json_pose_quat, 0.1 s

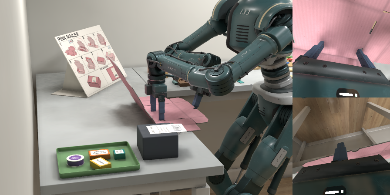R 285 -41 787, 40 10 -91, -5 99 9, 0. L 459 35 815, 0 0 -100, -1 100 0, 104. Base. Camera 927 1766 1384, -23 -93 -27, -97 24 -2
{"right": {"position": [0.285, -0.041, 0.787], "rotation": [0.203, -0.015, 0.978, 0.048], "gripper": 0.000}, "left": {"position": [0.459, 0.035, 0.815], "rotation": [0.000, 0.005, -1.000, 0.000], "gripper": 0.104}, "base": [0.000, 0.000, 0.000]}

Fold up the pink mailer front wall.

{"right": {"position": [0.295, -0.041, 0.813], "rotation": [0.191, -0.022, 0.978, 0.079]}, "left": {"position": [0.459, 0.036, 0.800], "rotation": [0.002, 0.005, -1.000, -0.003]}}
